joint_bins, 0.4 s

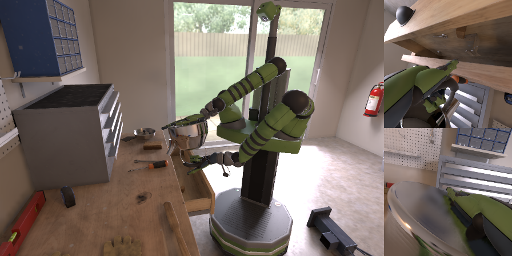R joints -82 74 -84 140 -14 -12 105, 563 -225 145, 50 -2 -87, 50 -81 30, 31, tips 61 123 84, 27 162 112, 4 174 119. L joints -6 69 13 110 125 58 34, 613 -189 78, 71 -60 37, 34 75 56, 0, tips 80 -109 90, 22 -37 67, 5 -40 62. Torso joints 509. Camera 1409 325 584, -80 -49 -35, -53 85 1

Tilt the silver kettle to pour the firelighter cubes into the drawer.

126 143 132 138 151 110 144 68 129 127 129 128 128 128 128 128 128 123 125 121 125 121 126 114 0 128 128 128 128 128 128 128 128 128 128
